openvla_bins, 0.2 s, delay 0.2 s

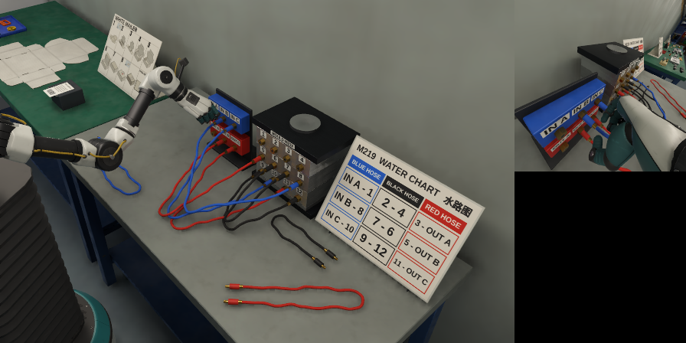R -174 -190 1739, 18 48 86, 89 29 -35, 14, tips 17 26 106, 17 68 107, 6 43 75, -10 40 67, -21 39 59. Base. Camera 2010, 1 -77 -64

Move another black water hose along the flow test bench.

121 128 128 123 106 112 39 128 128 128 128 128 128 128 128 128 128 128 128 128 128 128 128 128 128
